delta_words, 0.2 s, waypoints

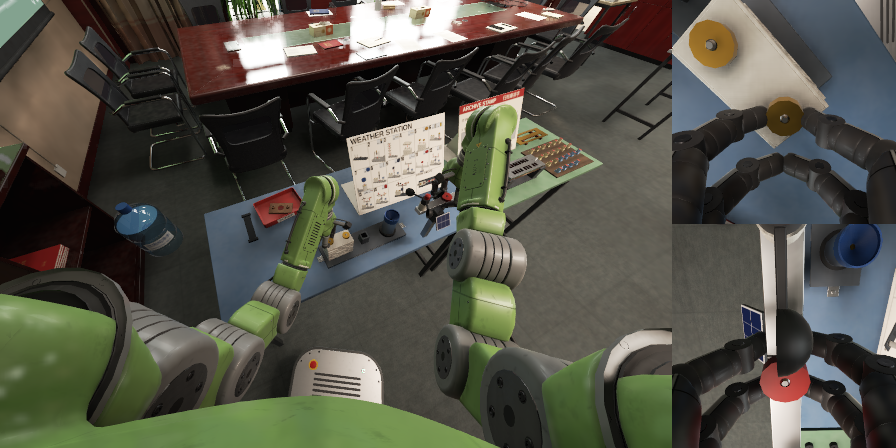R 341 538 458, 0 100 -1, -42 1 91, 16, tips 18 -15 145, 18 17 145, -18 17 145, -18 -16 145. L -40 696 408, 0 100 -1, -33 -1 -94, 19, tips 18 17 147, 18 -18 146, -18 -6 142, -18 6 142. Base. Camera 812, 0 83 56, 100 0 0

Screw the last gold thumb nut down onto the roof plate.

R up 1 close 15t500537475i499447453m499448458r499551455 L right 6 away 8 cw 31 close 14t500483493i500523490m500510495r500490495 B500500500
